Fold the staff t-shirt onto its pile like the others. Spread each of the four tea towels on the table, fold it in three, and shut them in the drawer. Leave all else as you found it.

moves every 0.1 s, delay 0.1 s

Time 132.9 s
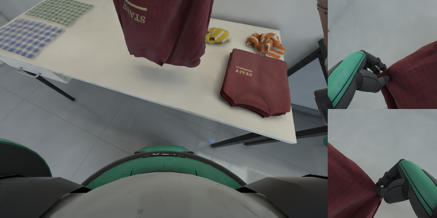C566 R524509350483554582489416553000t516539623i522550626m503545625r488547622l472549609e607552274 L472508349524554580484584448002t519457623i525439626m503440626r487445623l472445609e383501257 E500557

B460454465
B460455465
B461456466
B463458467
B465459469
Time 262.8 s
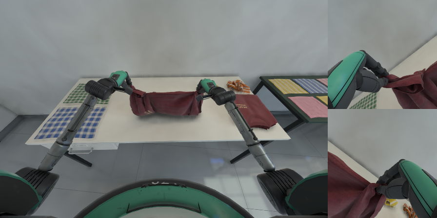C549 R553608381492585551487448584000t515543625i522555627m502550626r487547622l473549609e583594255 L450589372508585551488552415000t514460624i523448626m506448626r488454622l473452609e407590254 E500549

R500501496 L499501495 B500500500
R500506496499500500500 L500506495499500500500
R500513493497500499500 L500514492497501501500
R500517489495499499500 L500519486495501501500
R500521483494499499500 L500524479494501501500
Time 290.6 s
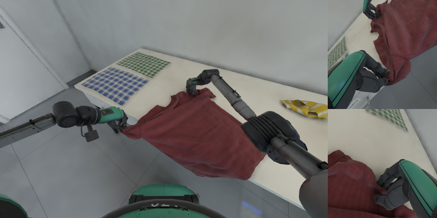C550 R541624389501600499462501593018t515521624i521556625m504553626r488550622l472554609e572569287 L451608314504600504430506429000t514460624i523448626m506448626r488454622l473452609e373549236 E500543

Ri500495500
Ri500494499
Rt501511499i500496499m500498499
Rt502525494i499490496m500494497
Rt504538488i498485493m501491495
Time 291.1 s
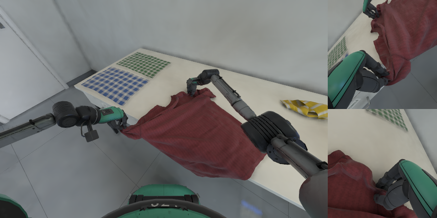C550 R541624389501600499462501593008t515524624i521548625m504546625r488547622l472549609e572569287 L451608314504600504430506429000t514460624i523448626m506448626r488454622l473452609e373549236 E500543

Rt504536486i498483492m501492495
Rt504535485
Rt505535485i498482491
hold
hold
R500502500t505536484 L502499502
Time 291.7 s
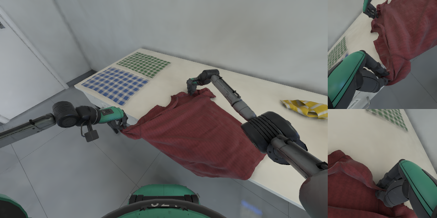C550 R541624389500600499462501593000t514531624i521546624m503547626r488547622l472549609e572569287 L451608314504600504430506429000t514460624i523448626m506448626r488454622l473452609e373549236 E500543

R500498501 L503498505
R499490502 L506495509
R498480502 L509493512
R496475503 L512492514
R495476506 L514493516
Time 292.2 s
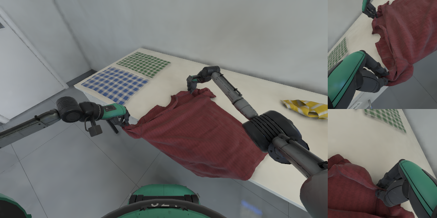C550 R541619389500600499462501593000t514532624i521546624m503548626r488547622l472549609e573568287 L454606318504600504430506429000t514460624i523448626m506448626r488454622l473452609e375553238 E500543

R492479510 L514494518
R489482513 L515494519
R484484517 L514495519
R482486521 L513496518
R483490520 L511497515
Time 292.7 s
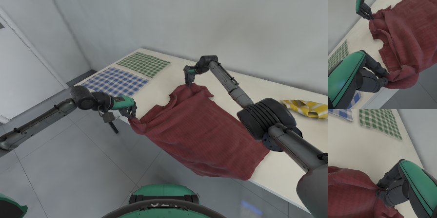C550 R534609397500600499462501592000t514532624i521546624m503548626r488547622l472549609e563558294 L461603328504600504430505429000t514460624i523448626m506448626r488454622l473452609e384566249 E500543

R486493518501500500500e468468514 L509498512
R489495513e465463512 L507499510
R494497507e474472507 L506499507
Re488486502 L504498506
hold
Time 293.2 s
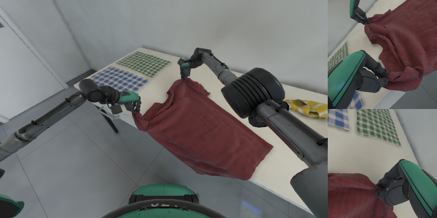C550 R529606402500600499462501592000t514532624i521546624m503548626r488547622l472549609e550543299 L465602333504600504430505429000t514460624i523448626m506448626r488454622l473452609e388569254 E500543

hold
hold
hold
hold
B505499500
B512496500
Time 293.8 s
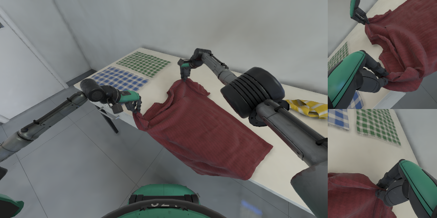C550 R529606402500600500462500592000t514532624i521546624m503548626r488547622l472549609e550544299 L465602333504600504430506429000t514460624i523448626m506448626r488454622l473452609e388569255 E500543

B521494500
B528492500
B532490500
B533489500
B532490500
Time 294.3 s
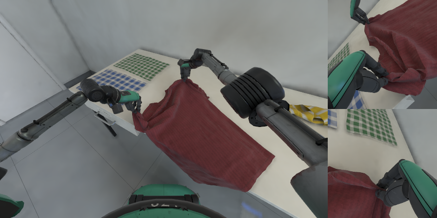C550 R529607402500600499462501592000t514532624i521546624m503548626r488547622l472549609e550543298 L465602333504600504430506429000t514460624i523448626m506448626r488454622l473452609e388569254 E500543

B528492500
B521494500
B513496500
hold
hold
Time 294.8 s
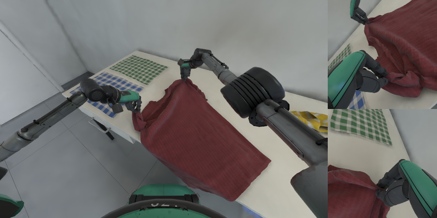C550 R529607402500600499462501592000t514532624i521546624m503548626r488547622l472549609e550543298 L465602333504600504430505429000t514460624i523448626m506448626r488454622l473452609e388569254 E500543

hold
hold
hold
hold
hold
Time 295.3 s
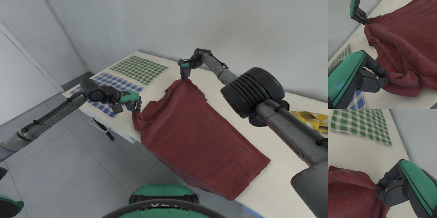C550 R529607402500600499462501592000t514532624i521546624m503548626r488547622l472549609e550543298 L465602333504600504430506429000t514460624i523448626m506448626r488454622l473452609e388569254 E500543

hold
L499501497
L499504495
L498508490
L497512485
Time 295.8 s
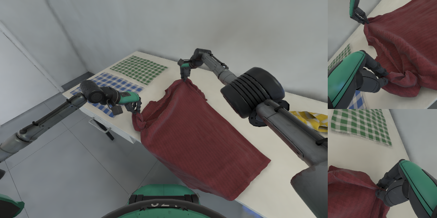C550 R529607402500600500462501592000t514532624i521546624m503548626r488547622l472549609e550544299 L465603331504600504430506429000t514460624i523448626m506448626r488454622l473452609e387569253 E500543

L496515482
L496516480
L496516480
L496516480
L496516481
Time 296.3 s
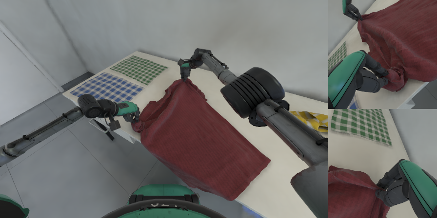C550 R529606402500600500462501592000t514532624i521546624m503548626r488547622l472549609e550543299 L463611321504600504430506429000t514460624i523448626m506448626r488454622l473452609e382567244 E500543

L497514483
L498510487
L498507492
hold
L500501499
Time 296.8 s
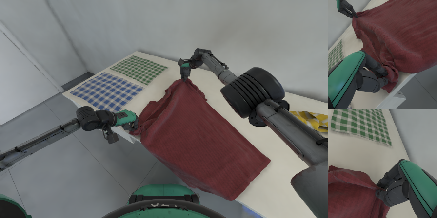C550 R529606402500600500462501592000t514532624i521546624m503548626r488547622l472549609e550543299 L462616316504600504430506429000t514460624i523448626m506448626r488454622l473452609e380565240 E500543

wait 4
Lt505467483i496521490m499512494r500499500l499499500
Lt504481491i497509496m499502497r499492501l497492501
Lt502505499i499490500m499489500r499482501l498481501
Lt502519500i499482500m501484499r500481500l500479501
Lt502522501i500481499m501487499r500480500l502484499
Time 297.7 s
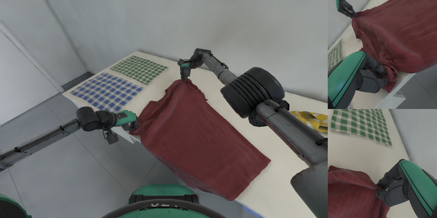C550 R529606402500600500462501592000t514532624i521546624m503548626r488547622l472549609e550543299 L462616316504600504430506429002t514460623i521443626m504442626r487442623l470439610e380565240 E500543

Li500486499m500488500r501489499l501492499
Lt500506500i500495499m500493500l501495499
Lt500501500i500499500m500496500
Lt500499500
hold
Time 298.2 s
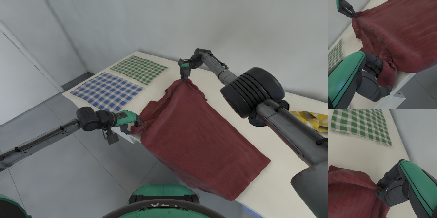C550 R529606402500600500462501592000t514532624i521546624m503548626r488547622l472549609e550543299 L462616316504600504430506429037t515479624i521428625m504427625r488427622l472425609e380565240 E500543

hold
L499500499
L499501499
hold
L499501500
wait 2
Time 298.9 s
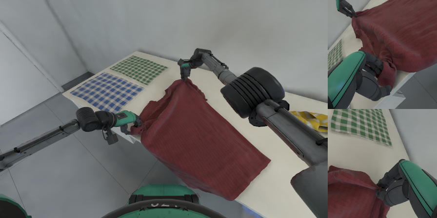C550 R529606402500600500462501592000t514532624i521546624m503548626r488547622l472549609e550543299 L461617316504600504430506429036t515479624i521428625m504427625r488427622l472425609e380564240 E500543

L499500500
hold
L499501499
L499501499
hold
hold
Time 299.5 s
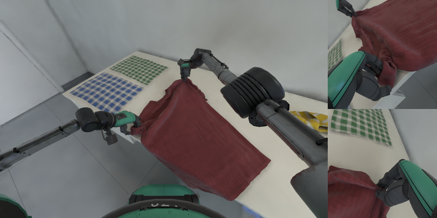C550 R529606402500600500462501592000t514532624i521547624m503548626r488547622l472549609e550543299 L461617315504600504430506429036t515479624i521428625m504427625r488427622l472425609e380564239 E500543

hold
L500496500
L499490501
L498481502
L498473502
L498472503
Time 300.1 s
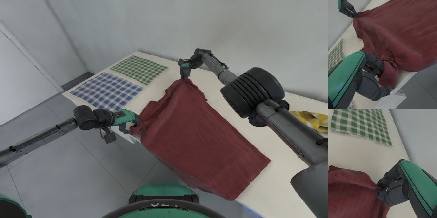C550 R529606402500600500462501592000t514532624i521547624m503548626r488547622l472549609e550543299 L460612316504600504430506429036t515479624i521428625m504427625r488427622l472425609e378561240 E500543

L498476503500501500500
L499485505500507500500
L500494505499514501500
L501500507499518501500
L502500508500519501500
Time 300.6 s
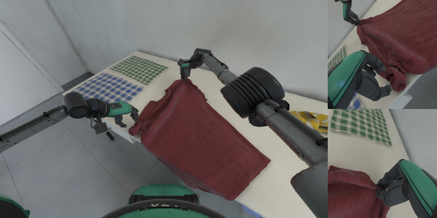C550 R529606402500600500462501592000t514532624i521547624m503548626r488547622l472549609e550543299 L459604318504600503424505436036t515479624i521428625m504427625r488427622l472425609e378560243 E500543

L503500509500519501500
L504500510499519501500
L505501512499519501500
L505501513500519501500
L506502514500519501500
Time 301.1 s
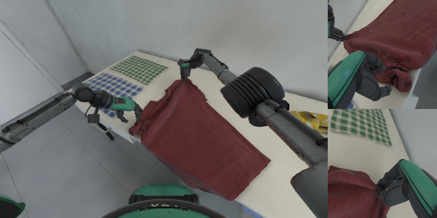C550 R529606402500600500462501592000t514532624i521547624m503548626r488547622l472549609e550543299 L461604323502600501405503468036t515479624i521428625m504427625r488427622l472425609e385566254 E500543

L507503515500519501500
L509504517500518501500
L509504517500518501500
L509504516500517501500
L508504514500515501500
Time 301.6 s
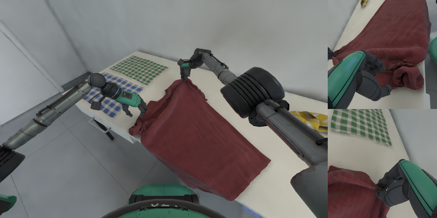C550 R529606402500600500462501592000t514532624i521547624m503548626r488547622l472549609e550543299 L465606331501600500400501497036t515479624i521428625m504427625r488427622l472425609e394569264 E500543

L506503510500511501500
L504502507500506500500
L502501503500503500500
hold
hold
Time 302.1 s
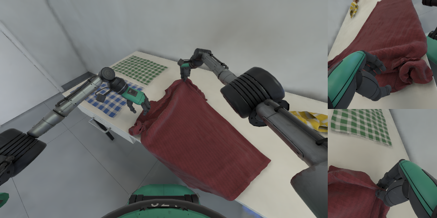C550 R529606402500600500462501592000t514532624i521547624m503548626r488547622l472549609e550543299 L468608335500600500401500514036t515479624i521428625m504427625r488427622l472425609e401570272 E500543

hold
L499501500
L499503500
L499506500
L499509501
L499511501
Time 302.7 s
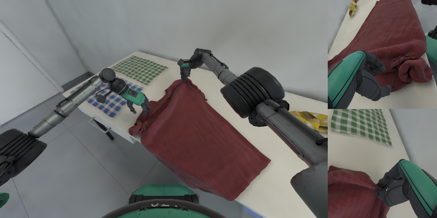C550 R529606402500600500462501592000t514532624i521547624m503548626r488547622l472549609e550543299 L467610336500600500401500514036t515479624i521428625m504427625r488427622l472425609e402570271 E500543

L499512501
L499513500
L498514500
L498514500
L499513501
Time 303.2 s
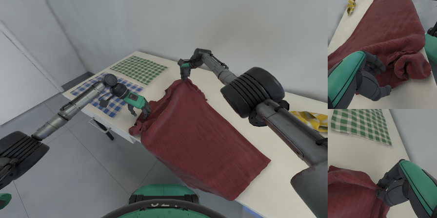C550 R529606402500600500462501592000t514532624i521547624m503548626r488547622l472549609e550543299 L466617336500600500401500514036t515479624i521428625m504427625r488427622l472425609e402572271 E500543

L499511501
L499510501
L499507500
L499505500
hold
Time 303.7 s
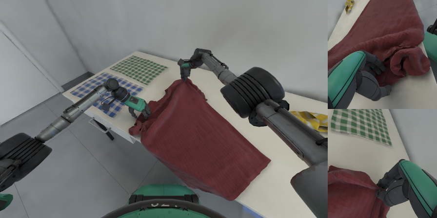C550 R529606402500600500462501592000t514532624i521547624m503548626r488547622l472549609e550543299 L466622336500600500401500514036t515479624i521428625m504427625r488427622l472425609e403573270 E500543

hold
hold
L500502500
L500504500m500501500
hold
Lm500500501
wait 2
Lt500496500i500504500m500505500r500505500l500505500
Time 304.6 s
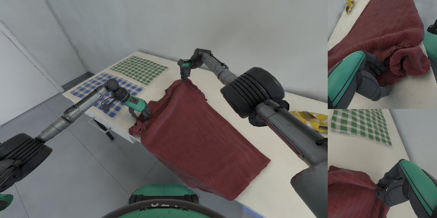C550 R529606402500600500462501592000t514532624i521547624m503548626r488547622l472549609e549543299 L466622337501600500401501514035t515479624i521428625m504428625r488427622l472425609e403574270 E500543

hold
Lt500496500i500504500m500505500r500505500l500505500
Lt500496500i500504500m500504500r500505500l500505500
Li500504500m500504500r500505500l500505500
Lt500497500i500504500m500504500r500505500l500505500
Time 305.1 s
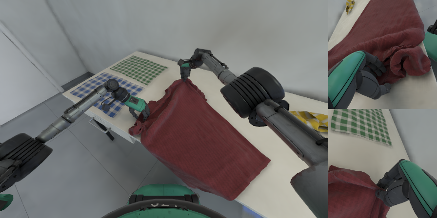C550 R529606402500600500462500592000t514532624i521547624m503548626r488547622l472549609e549543299 L466622337501600500401501514024t515473624i521433625m504435625r488435622l472433609e403574270 E500543

Lt500497500i500504500m500504500r500505500l500505500
Lt500496500i500504500m500504500r500505500l500505500
Lt500496500i500504500m500504500r500505500l500505500
Lt500496500i500505500m500504500r500505500l500505500
Lt500496500m500504500r500505500l500505500
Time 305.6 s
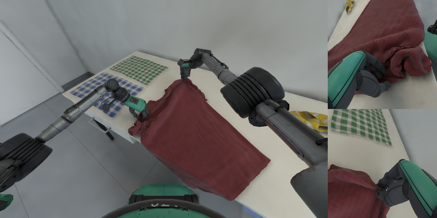C550 R529606402500600500462500592000t514532624i521547624m503548626r488547622l472549609e549543299 L466622337501600500401501514014t515468624i521438625m504440625r488443622l472441609e403574270 E500543

Lt500496500i500505500m500504500r500505500l500505500
Lt500496500i500505500m500504500r500505500l500505500
Lt500496500i500505500m500504500r500505500l501505500
Lt500495500i500505500m500504500r500505500l501505500
Lt500495500i500506500m500504500r500504500
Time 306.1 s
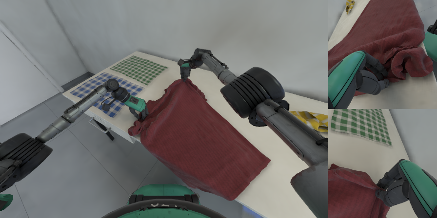C550 R529606402500600500462500592000t514532624i521547624m503548626r488547622l472549609e549543299 L466622337501600500401501514004t515464624i521443626m504445625r488450622l472448609e403573270 E500543

Lt500494500i500501500m500505500
Lt500494500m500505500
Lt500493499m500505500
Lt500492499
Lt502485494i499509497m500504497
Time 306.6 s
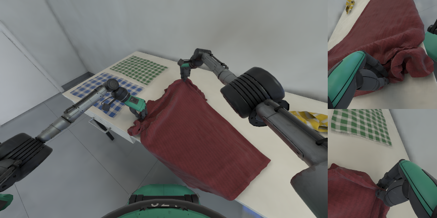C550 R529606402500600500462500592000t514532624i521547624m503548626r488547622l472549609e549543299 L466621337501600500401501514000t515460626i521444626m504450626r488453622l473451609e403573270 E500543

Lt503472487i499516494m501508495
Lt505462479i498521491m501511494
Lt505463480
L499504499
hold
Lt505466481
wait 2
R501499500e509508499 L499500499
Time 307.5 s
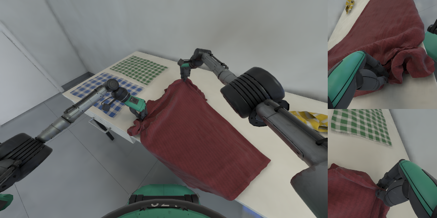C550 R529606402500600500462500592000t514532624i521547624m503548626r488547622l472549609e549543299 L466622337501600500401500514000t515456624i522448625m504450625r488453622l473451609e403573270 E500543

R502497499e517515498 L499496499
R505495497e523517496 L499487499
R507491495e524514495 L500477499
R508487494501501500500 L500469497500498499500
R508485493503502501500 L501467496500497498500
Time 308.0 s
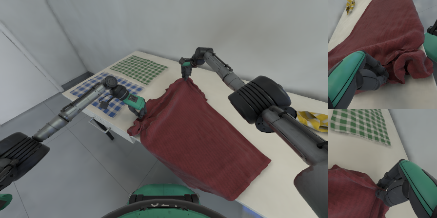C550 R531604401500600500462500593000t514532624i521547624m503548626r488547622l472549609e560551297 L466615336500600500401500514000t514454624i522449625m504449626r488453622l473451609e401571270 E500543

R507484494504503502500 L502466494500495497500e489490498
R507483495505504502500 L504466493499495496500
R506480495506505502500 L506467491499494495500
R506480495506505502500 L508468488500494495500
R505479496506504502500 L510469486500494495500
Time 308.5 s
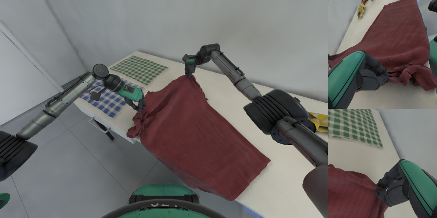C550 R535595399498600509469491595000t514532624i521547624m503548626r488547622l472549609e573557292 L468598332507600500400507505000t514454623i522448625m504449626r488453622l473451609e396568268 E500543

R504478497506504502500 L511469485500494495500
R503479498505504502500 L511473485499494496500
R502481499504504502500 L511477486499495496500
R502486499503503501500 L509484489
R500491499 L506490493500498498500
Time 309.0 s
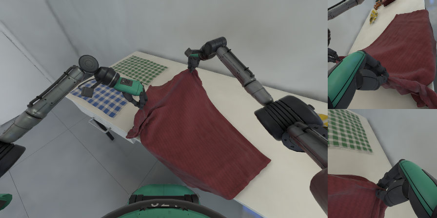C550 R537585398496598517475482595000t514532624i521547624m503548626r488547622l472549609e578558290 L473585326513599501401513496000t514454623i522448625m504449626r488453622l473451609e393566266 E500543

R500495500501500500500 L503495497
hold
hold
hold
R500498500 L500498500
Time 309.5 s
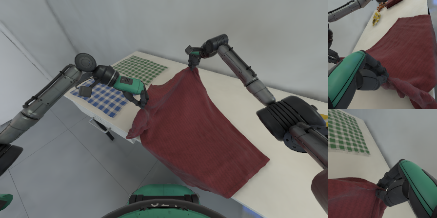C550 R537583398496598519477480595000t514532624i521547624m503548626r488547622l472549609e579558290 L475583324515599501401515494000t514454623i522448625m504449626r488453622l473451609e393566265 E500543

R500493500e497496499 L500494499e501495499
R500486500e495491498 L500488499e503490498
R500480499501500500500e493484496 L500482499e504484497
R500477498e492479496 L500478499e505481497
R500473499e491475496 L500473499501500500500e505478497
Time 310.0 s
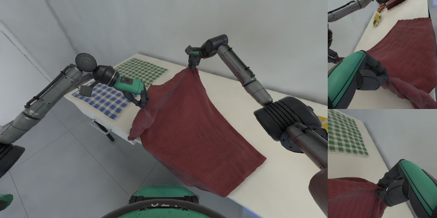C549 R537582400495598520477480595000t514532624i521547624m503548626r488547622l472549609e576557291 L475583326515599501401515494000t514454623i522448625m504449626r488453622l473451609e394566267 E500543

R500472500e491474498 L500472500e505477498
R500475500e492475498 L500475500e504478498
R500478500e493476497 L500478500e504479498
R500479500e494476497 L500479500e504479497
R500477500e494475497 L500478500e504478498
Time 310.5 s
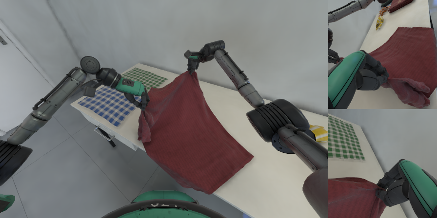C547 R537582404495598520477480595000t514532624i521547624m503548626r488547622l472549609e572557294 L475582330515599502401515494000t514454623i522448625m504449626r488453622l473451609e396568270 E500543

R500479500e494475497 L500479500e503478498
R500479500e494476498 L500478499e503478498
R501480500e495477498 L499479500e503479498
R500478500e495476498 L499479500e503479498
R500478500e495476498 L500479500e503478498
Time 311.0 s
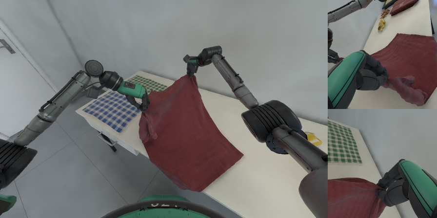C545 R537583408496598520477480595000t514532624i521547624m503548626r488547622l472549609e569557296 L475584334515599502401515494000t514454623i522448625m504449626r488453622l473451609e398569272 E500543

R500478500e495475498 L501478500500500500500e503478499
R500479500e495476498 L500478499e503478499
R500480500e495476499 L500479500e502479498
R500479500e496476499 L500479500e502479498
R500479500e496477499 L500479500e503479499
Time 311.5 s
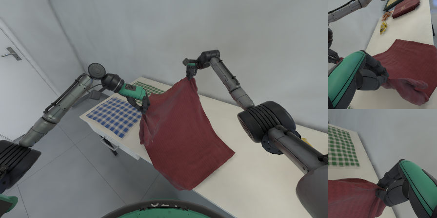C544 R537584410496598520476480595000t514532624i521547624m503548626r488547622l472549609e567558298 L475585336515599502401515494000t514454623i522448625m504449626r488453622l473451609e399571274 E500543

R500479500e496477499 L500479499e502479499
R500480500e496478499 L500480499e502480499
R500481500e496480499 L500481500e503481499
R500485500e495483499 L500485500e503483498
R500491500e496489499 L500491500e502490499
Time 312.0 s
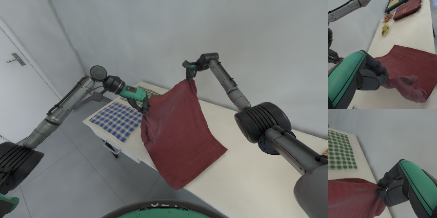C543 R537586411496598520476480595000t514532624i521547624m503548626r488547622l472549609e565558298 L475586337515599502401515494000t514454623i522448625m504449626r488453622l473451609e400572274 E500543

Re498496500
L500501500499500500500
L500499500
hold
hold
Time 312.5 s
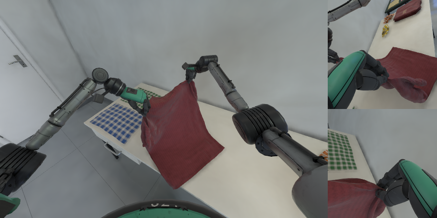C543 R537588411496598520476480595000t514532624i521547624m503548626r488547622l472549609e564560298 L475588337515599501401515494000t514454623i522448625m504449626r488453622l473451609e401574274 E500543

R500493499501501500500 L500493499501499499500
R500488500502501501500 L501488498501498498500
R500478500505502501500 L502478496501496495500
R500469501507503501500 L504469495501494493500
R500461502509504501500 L505461494502492491500
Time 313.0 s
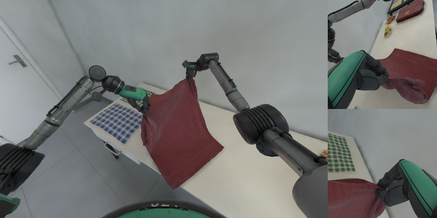C543 R537583411495597523478477595000t514532624i521547624m503548626r488547622l472549609e565560298 L475583337518598502402518491000t514454623i522448625m504449626r488453622l473451609e400573273 E500543

R499456502510505502500 L505456494502491490500
R499454502510505502500 L505454493502491489500
R499453502511504502500 L505453494502491489500
R499453501511504502500 L505454494503491489500
R499454501511505502500 L504454494503491490500
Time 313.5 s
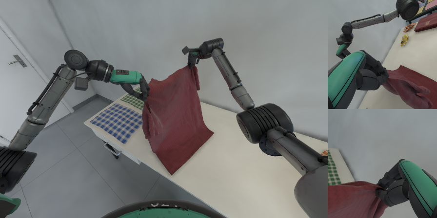C543 R536562414495592539486460591000t514533624i521547624m503549626r488547622l472549609e567559298 L479561334534594510409535478000t514453623i523449625m504449626r488453622l473451609e397572272 E500543

R498454500511505501500 L504454494503491490500
R498454500511504501500 L504453494503491489500
R497453499511503501500 L504454494504492489500
R497454499511503501500 L504454494505492490500
R497454499511503500500 L504454494505492490500
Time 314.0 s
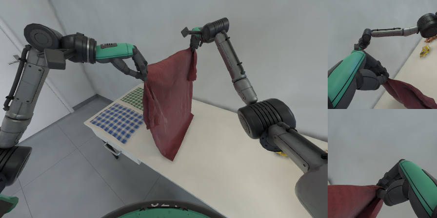C543 R535535415496581558495442581000t514534624i521547624m503547626r488547622l472549609e566554300 L481535331549584523423554467000t514453623i523449625m504449626r488453622l473451609e396568274 E500543

R498454500511504500500 L504454494505492490500
R498454500512504500500e503482504 L503454494506492490500
R497455500512503500500e506480503 L503455495505492490500
R498458499510503500500 L503458495505493491500
R498464499509502501500 L503464496504494492500
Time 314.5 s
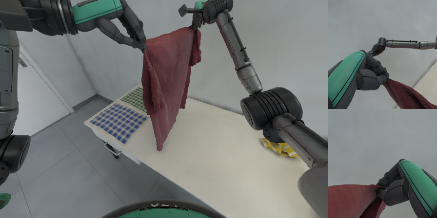C543 R534512415500568573499427568000t514534623i521547625m503547626r488547622l472549609e566545302 L484512329559572537438569463000t514453623i523449625m504449626r488453622l473451609e397562279 E500543

R499474500506501501500 L501475497503496494500
R499484500504501500500 L500484498502497496500
R500492500 L500492499
hold
hold
